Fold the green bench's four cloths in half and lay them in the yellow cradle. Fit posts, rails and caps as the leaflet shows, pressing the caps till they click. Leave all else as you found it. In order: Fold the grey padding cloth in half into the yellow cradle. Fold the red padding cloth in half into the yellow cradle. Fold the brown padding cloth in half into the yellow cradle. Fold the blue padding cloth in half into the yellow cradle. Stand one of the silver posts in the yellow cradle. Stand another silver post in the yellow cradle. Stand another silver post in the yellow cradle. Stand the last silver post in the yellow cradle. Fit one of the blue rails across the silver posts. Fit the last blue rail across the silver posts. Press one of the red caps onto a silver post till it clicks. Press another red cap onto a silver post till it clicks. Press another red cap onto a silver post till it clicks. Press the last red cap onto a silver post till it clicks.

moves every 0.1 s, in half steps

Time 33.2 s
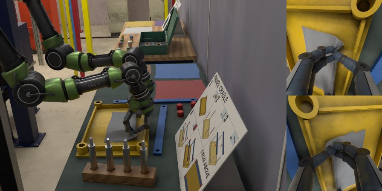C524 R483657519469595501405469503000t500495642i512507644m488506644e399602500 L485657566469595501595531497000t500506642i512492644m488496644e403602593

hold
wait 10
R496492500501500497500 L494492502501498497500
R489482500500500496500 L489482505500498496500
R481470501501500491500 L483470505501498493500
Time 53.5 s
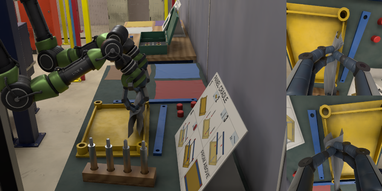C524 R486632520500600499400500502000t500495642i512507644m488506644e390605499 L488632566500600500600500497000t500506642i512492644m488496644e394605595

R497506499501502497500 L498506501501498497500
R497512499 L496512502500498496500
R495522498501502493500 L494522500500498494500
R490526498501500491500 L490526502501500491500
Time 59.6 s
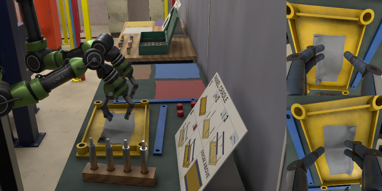C524 R470641521500600500400500505043t500469646i512530647m488529646e374608495 L472641568500600500600500495044t500531645i512470647m488470647e378608601

R508496499
hold
R498498501
hold
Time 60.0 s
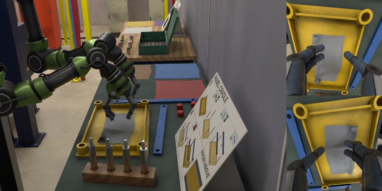C524 R472640521498600501400498505043t500469646i512530647m488529646e376607496 L474640568498600500600502495044t500531645i512470647m488470647e380608600

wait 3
R498500501
hold
hold
B500502500
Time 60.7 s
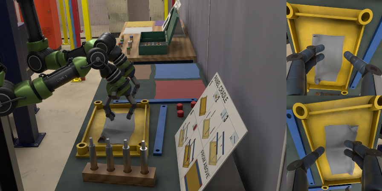C524 R472641521498600501400498505043t500469646i512530647m488529646e376607496 L474640568499600500600501495044t500531645i512470647m488470647e380608600

B501509500
B503519500
B505529500
B506538500
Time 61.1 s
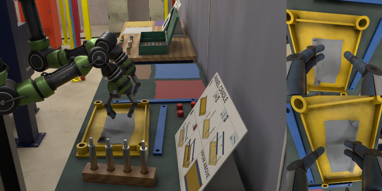C524 R473641527498600501400498505043t500469646i512530647m488529646e377607503 L475640574499600500600501495044t500531645i512470647m488470647e381608607

B507547500
B508554500
B509560500
B510564500
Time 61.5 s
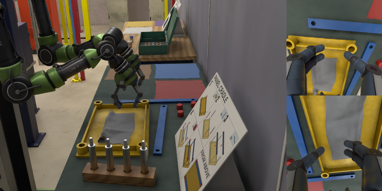C524 R478641549498600501400498505043t500469646i512530647m488529646e382607524 L480640596498600500600502496044t500531645i512470647m488470647e386608628

B510568499
B510569499
B510570500
B510568500
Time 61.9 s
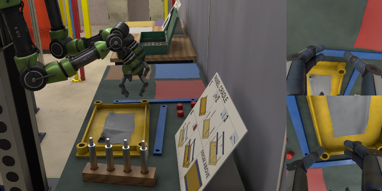C524 R484641577498600501400498505043t500469646i512530647m488529646e388607552 L486640624498600500600502495044t500531645i512470647m488470647e392608656

B510565500
B509561500
B508555500
B507548500
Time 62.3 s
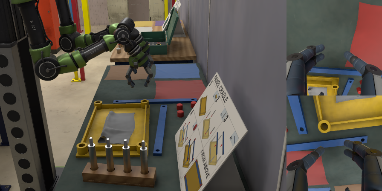C524 R489641603498600500400498505043t500469646i512530647m488529646e393607578 L491641650498600499600502495044t500531645i512470647m488470647e397608682

B506540500
B505531500
B504521500
B502511500
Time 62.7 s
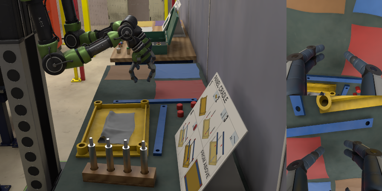C524 R492640617498600500400498505043t500469646i512530647m488529646e396607591 L494640664498600499600502495044t500531645i512470647m488470647e400608695

hold
hold
hold
hold
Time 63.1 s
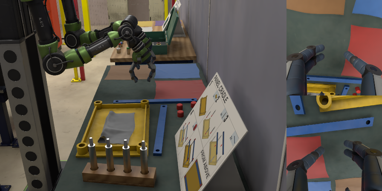C524 R492641616498600501400498505043t500469646i512530647m488529646e396607592 L494640663499600500600501495044t500531645i512470647m488470647e400608696

hold
R502498504t500501500i500499500m500499500 L502500504i500501500m500501500
R512498503t500505500i500495500m500495500 L512500503t500495500i500506500m500505500
R525500503 L526498504
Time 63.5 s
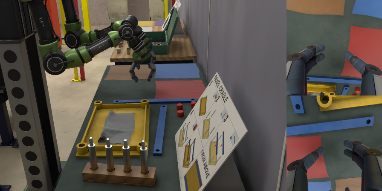C524 R492640617498600500400498505041t500470646i512529647m488528646e396607592 L495641664498600500600502495041t500530645i512471647m488471647e400608696

R547502504t500504499i500497500m500498500 L545500505t500499500i500501500m500501500
R564504508t500511497i500492498m500492498 L564502508t500494499i500505499m500505499
R578506510t500501500i500499500m500499500 L578506510t500500501i500501500m500501500
R585508510499500498500 L583510513t500495499i500505499m500505499
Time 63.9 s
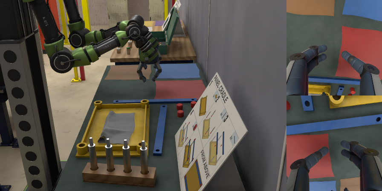C524 R502641618498600500400498505026t500479644i512522646m488522646e405606595 L504641665498600500600502495031t500525645i512476646m488476646e408606694

R585512510 L583512513t500501500i500499500m500499500
R580514510 L580516510m500499500
R576518509 L577518509
R572520506 L572520506
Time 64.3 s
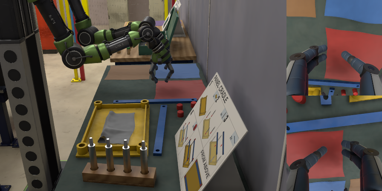C524 R516644620498600500400498505032t500475646i512524646m488524646e417602598 L518644667498600500600502495032t500525645i512476646m488476646e420604691

R570522505499498498500 L568524506
R564524503 L563526506
R560526503 L561528505
R557530502 L556530505
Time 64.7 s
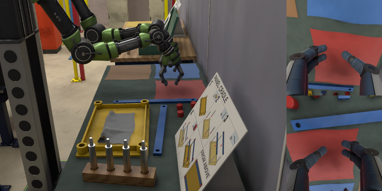C524 R528648620498600500400498504032t500475646i512524646m488524646e427598600 L530648668498600500600502495033t500525645i512476646m488475646e429600690

R552536500 L553536502
R548542499 L546542500
R539550499 L540550498
R532552499 L532554499
